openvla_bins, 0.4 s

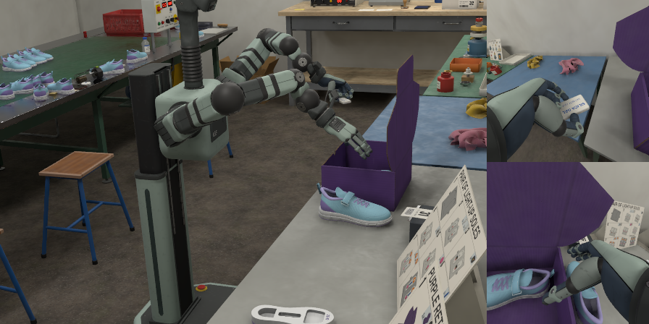R 335 -44 1991, 51 67 54, 51 26 -82, 81, tips 12 -10 103, 18 88 105, 3 90 105, -10 90 102. L 351 -211 2373, 31 92 -23, -90 20 -39, 18, tips 13 -16 90, 14 -58 91, 5 -37 56, -8 -35 50. Base. Camera 843, -6 -94 -34

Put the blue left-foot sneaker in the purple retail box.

99 136 106 135 178 148 255 128 128 128 128 128 128 128 128 128 128 128 128 128 128 128 128 128 128 53 128 128 128 128 128 128 128 128 128 128 128 128 128 128 128
